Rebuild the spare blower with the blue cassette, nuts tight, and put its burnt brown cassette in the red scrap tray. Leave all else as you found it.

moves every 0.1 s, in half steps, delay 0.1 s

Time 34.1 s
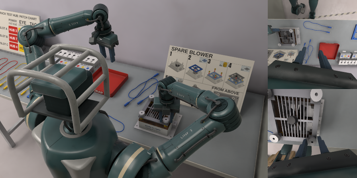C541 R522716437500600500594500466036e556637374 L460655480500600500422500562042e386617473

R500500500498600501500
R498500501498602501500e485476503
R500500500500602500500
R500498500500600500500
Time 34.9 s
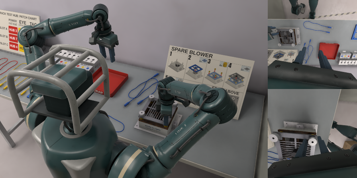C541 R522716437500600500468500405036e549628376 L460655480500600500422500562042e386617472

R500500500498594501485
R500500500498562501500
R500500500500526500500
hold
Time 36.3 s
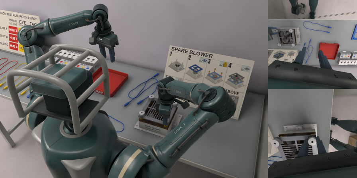C541 R522716437500600500490500400026e552631376 L460655480500600500422500562042e386617473

R501500502502400499500e512518496
R501500502503398500500
R501500502503400500500
R501500502503398500500
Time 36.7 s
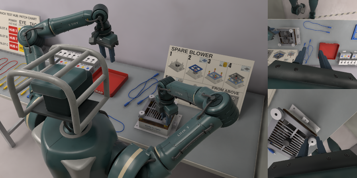C541 R522716437500600499562500422026e555635375 L460655480500600500422500562042e386617472

R501500502503398500500e509516496
R501498502503400500500
R501498502503398500500
R501498502503398500500
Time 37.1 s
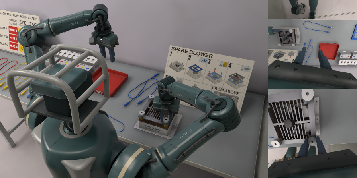C541 R522716437500600499599500488026e557640374 L460655480500600500422500562042e386617472

R501498502502400499500e508514497
R501498502502400499500
R501498502500398500500
R500498500502398499500e504510499
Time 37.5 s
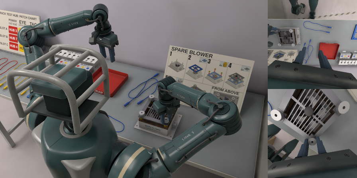C541 R522716437500600500585500553026e558642374 L460655480500600500422500562042e386617472

R500498500503398500500
R500498500500400500500
R500496500502398499500
R500496500502398499500e502506499
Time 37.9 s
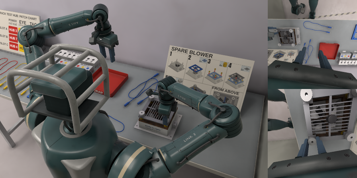C541 R522716437500600499515501599026e560647374 L460655480500600500422500562042e386617473

R500496500502398499500
R500496500502398499500
R500494500502398499500
R500496500500398500500e503506498
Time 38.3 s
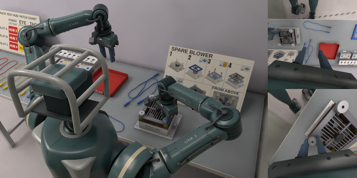C541 R522716437500600500441500581026e560649374 L460655480500600500422500562042e386617472

R500500500500400500500
R498500501500406500500
R500500500500442500500
R500500500
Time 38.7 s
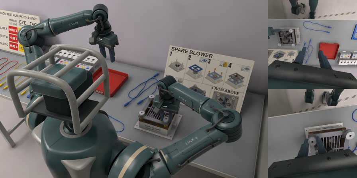C541 R522715437500600500403500523026e561651374 L460655480500600500422500562042e386617472

R500500500500498500500
hold
R500498500
R500480500500510500500
R502462499500524500500
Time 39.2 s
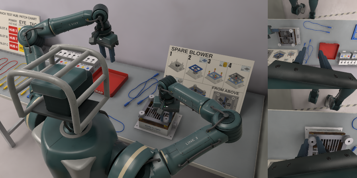C541 R522715437500600500402500520026e561650374 L460655480500600500422500562042e386617473

R514460499500554500500e496470488
R528468502500582500500
R547488503498594501500
R561508506498596501500
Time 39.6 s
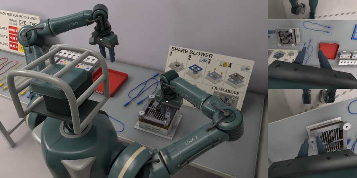C541 R527707437500600500423500563026e561646370 L460655480500600500422500562042e386617472

R561524506500596500500
R555530505500598500500e506506488
R547534503500598500500e504504492
R541538502500598500500e504506495
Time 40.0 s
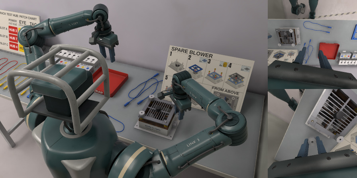C541 R538712438500600500477500597026e562647368 L460655480500600500422500562042e386617472

R533546501500598500500
R527552503500598500500
R517558503500596500500
R511562502500596500500
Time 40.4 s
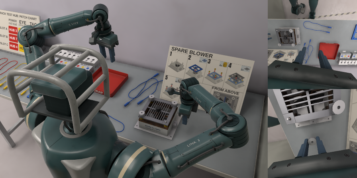C541 R546722439500600500550500587026e563650368 L460655480500600500422500562042e386617473

R506562501500590500500e500516510
R503558500500576500500e498512511
R500546500500544500500
R500534500500516500516
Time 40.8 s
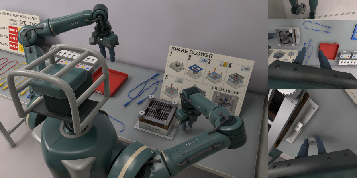C541 R547737439500600499594500534026e563655371 L460655480500600500422500562042e386617472

R500516500
hold
R500500500
hold
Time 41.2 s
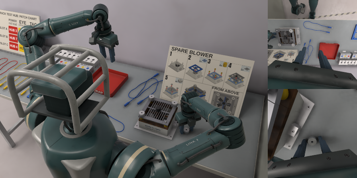C541 R547740439500600500595500531042e563656372 L460655480500600500422500562042e386617472

hold
R499478498500506500500
R500454500500518500500
R500450503500548500500
R498456504500578503500
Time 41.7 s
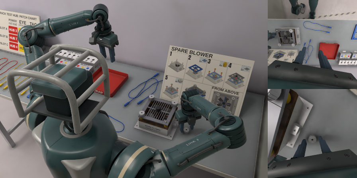C541 R547733439500600500598500520042e563652370 L460655480500600500422500562042e386617472

R496458505500590503500
R496460508500592500500e491468504
R494462512499592498500e487468509
R493464515498592501500e487472512
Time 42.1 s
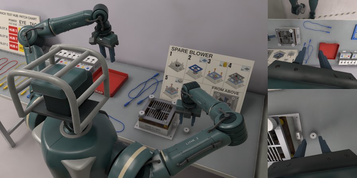C541 R546724440500600500588500453042e561646371 L460655480500600500422500562042e386617473

R492468516500594503500
R491470519498594501500
R491472521498594501500
R489472525500592500500
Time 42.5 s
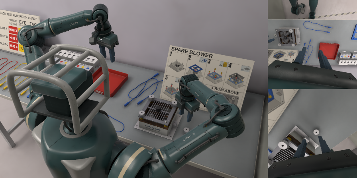C541 R545717444500600500536500407042e558641374 L460655480500600500422500562042e386617472

R488474528500592500500
R487476529498592501500e472474530
R485480533498594501500
R482480537500590500500
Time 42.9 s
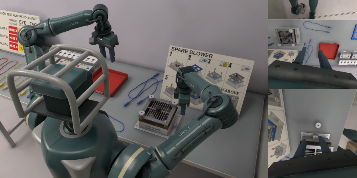C541 R542711451500600500467500406042e552636380 L460655480500600500422500562042e386617472

R478478548500576500500
R473482559500558500500
R476512549500532500500
R485540531
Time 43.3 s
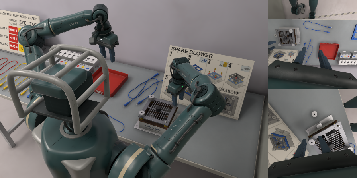C541 R537708462500600500424500435042e544635391 L460655480500600500422500562042e386617472

R495548514
R499538506
R500520500
R500506500
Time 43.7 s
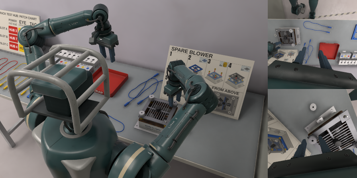C541 R536717465500600500423500436042e544639394 L460655480500600500422500562042e386617472

hold
hold
R500502500500500500488
R500502497500500500474
hold
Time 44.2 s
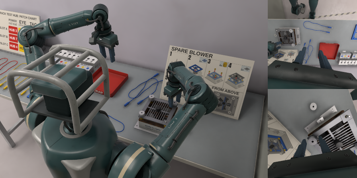C541 R536717465500600500423500436035e544640393 L460655480500600500422500562042e386617472

hold
hold
R501500502500494500500
R501500502500456500500
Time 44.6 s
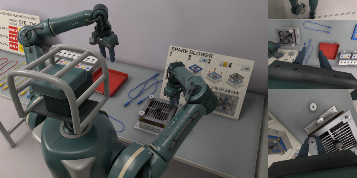C541 R536717464500600500424500435024e544640393 L460655480500600500422500562042e386617472

R500500500500416500500
R500500500502398499500
R500500500502396499500
R500498500502396499500
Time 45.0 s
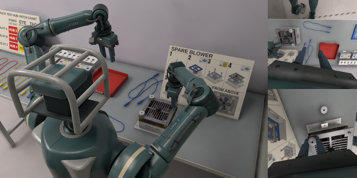C541 R536717464500600500475500403024e546643393 L460655480500600500422500562042e386617472

R500498500502396499500e508510497
R500498500503396500500
R500498500503396500500
R500498500502396499500
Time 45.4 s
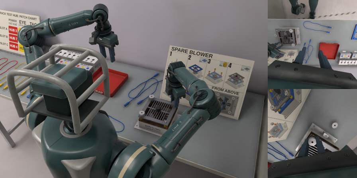C541 R536717464500600499552500415024e548647392 L460655480500600500422500562042e386617472

R500498500502396499500
R500498500503396500500
R500498500503396500500e505506496
R500498500503394500500
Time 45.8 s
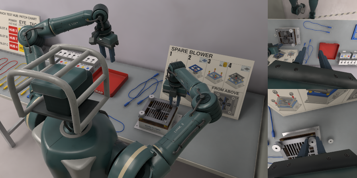C541 R536717464500600499597500477024e549649392 L460655480500600500422500562042e386617473

R500498500502394499500
R500498500502396499500
R500498500502396499500
R500498500502396499500
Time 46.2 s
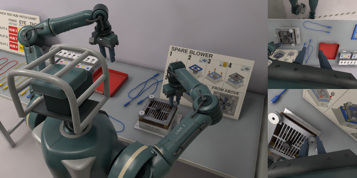C541 R536717464500600500584500554024e550652392 L460655480500600500422500562042e386617472

R501498502502396499500
R501498502502396499500e502504499
R501498502502396499500
R501498502502396499500
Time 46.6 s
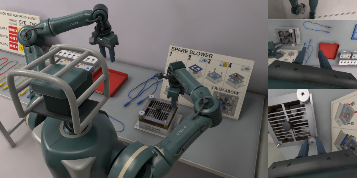C541 R535717464500600499529501596024e551654392 L460655480500600500422500562042e386617472

R501498502502396499500
R501498502502396499500
R501498502504396499500
R501498502504396499500e503502498
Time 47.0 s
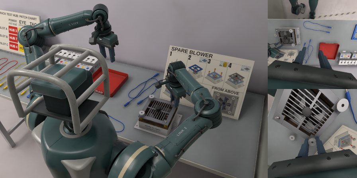C541 R535717464500600499444501583024e551656392 L460655480500600500422500562042e386617472

R501498502502402499511
R501498502502436499500
R500500500503480500500
R499502498501536502500
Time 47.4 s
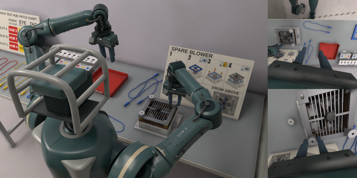C541 R536717464501600500408500539035e552656391 L460655480500600500422500562042e386617472

R500500500498582501500
R498500501498598501500
R498500501498602501500
R500500500500602500500e497486500
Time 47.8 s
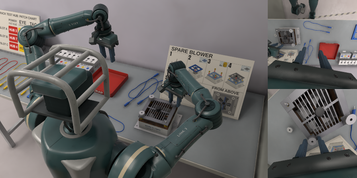C541 R536717464500600500437500578035e551656392 L460655480500600500422500562042e386617472

R502500499500602500500
R499500498498600501500
R500502500498600501500
R500500500500602500500
